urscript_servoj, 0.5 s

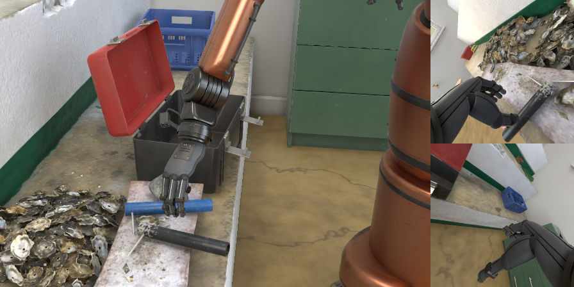R joints -3 29 -6 143 24 -33 -33, 399 -162 395, 0 0 -100, 100 0 0, 81, tips 13 -10 103, 18 89 104, 3 90 105, -11 90 102. L joints 52 73 -26 68 109 -22 -50, 201 692 136, -5 -2 -100, 46 -89 0, 46, tips 13 -10 105, 18 -68 105, 3 -69 105, -11 -68 102. Torso joints 20. Camera -572 1277 667, 70 -60 -39, -64 -76 3
servoj([-0.0564, 0.4982, -0.1008, 2.5006, 0.4160, -0.5703, -0.5673]) # right
rq_move(0) # right
set_thumb([0.013, -0.010, 0.103]) # right
set_index([0.018, 0.089, 0.104]) # right
set_middle([0.003, 0.090, 0.105]) # right
set_ring([-0.011, 0.090, 0.102]) # right
servoj([0.9128, 1.2734, -0.4511, 1.1942, 1.9109, -0.3798, -0.8746]) # left
rq_move(109) # left
set_thumb([0.013, -0.010, 0.105]) # left
set_index([0.018, -0.068, 0.105]) # left
set_middle([0.003, -0.069, 0.105]) # left
set_ring([-0.011, -0.068, 0.102]) # left
set_torso([0.020])

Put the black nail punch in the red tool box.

servoj([0.9796, 1.3748, -0.3827, 1.0270, 1.9446, -0.4334, -0.9515]) # left
rq_move(95) # left
set_thumb([0.013, -0.008, 0.105]) # left
set_index([0.018, -0.071, 0.105]) # left
set_middle([0.003, -0.071, 0.105]) # left
set_ring([-0.011, -0.072, 0.102]) # left
